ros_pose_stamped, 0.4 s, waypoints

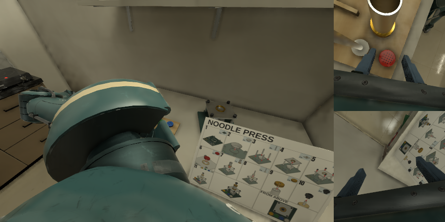R 407 -90 360, 0 0 -100, 0 100 0, 110. L -110 660 59, 39 -32 -87, -62 -79 1, 57. Base. Head 66 42. Camera 63 77 589, 30 69 -66, 92 -40 0
right_pose: {position: {x: 0.4071, y: -0.0904, z: 0.3599}, orientation: {x: 0.001, y: 1.000, z: 0.000, w: 0.000}}
right_gripper: {position: 0.1100}
left_pose: {position: {x: -0.1103, y: 0.6603, z: 0.0595}, orientation: {x: 0.913, y: -0.314, z: 0.243, w: 0.090}}
left_gripper: {position: 0.0575}
base: {forward: 0.0000, left: 0.0000, turn_left: 0.000}
head: {pan: 1.159, tilt: 0.726}

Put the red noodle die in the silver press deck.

right_pose: {position: {x: 0.4070, y: -0.0905, z: 0.3598}, orientation: {x: 0.001, y: 1.000, z: 0.000, w: 0.000}}
left_pose: {position: {x: -0.1103, y: 0.6604, z: 0.0307}, orientation: {x: 0.914, y: -0.314, z: 0.242, w: 0.088}}
base: {forward: 0.0001, left: 0.0000, turn_left: 0.000}
